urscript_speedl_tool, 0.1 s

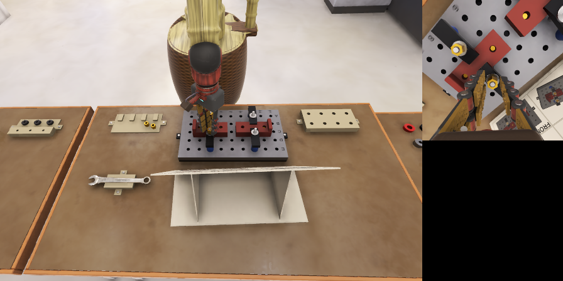R -28 603 494, 0 100 0, 73 0 -68, 25. Base. Camera 709, -3 81 59, 100 4 0

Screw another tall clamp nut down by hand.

speedl(in_tool([0.000, 0.000, 0.000, 0.00, 0.00, 0.00]), a=5)
rq_move(206)
set_base([0.000, 0.000, 0.00])
